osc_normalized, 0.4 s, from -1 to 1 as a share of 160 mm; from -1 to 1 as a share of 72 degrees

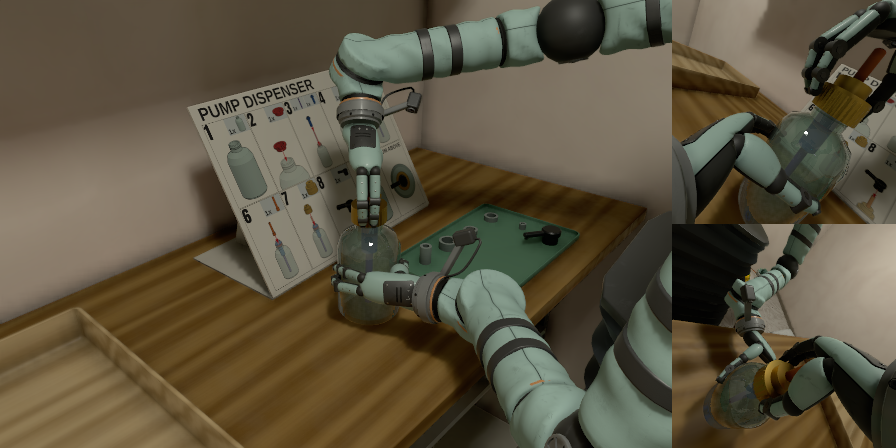R 482 51 169, -1 0 -100, -59 81 0, 52, tips 12 7 105, 20 72 106, 5 71 106. L 479 59 79, 79 -56 -24, -58 -81 0, 81, tips 13 14 101, 18 -81 106, 4 -81 106. Base. Camera 44 629 513, 58 -68 -45, -76 -64 -2

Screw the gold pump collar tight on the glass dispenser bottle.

[0.003, 0.009, -0.002, 0.003, -0.004, -0.059, -0.12, 0.000, 0.000, 0.000, 0.000, -0.033, 0.000, 0.000, -0.039, 0.000, 0.000, 0.000, 0.000, 0.000, 0.000, 0.000, -0.69, 0.000, 0.000, 0.000, 0.000, 0.000, 0.000, 0.000, 0.000, 0.000, 0.000, 0.000, 0.000]
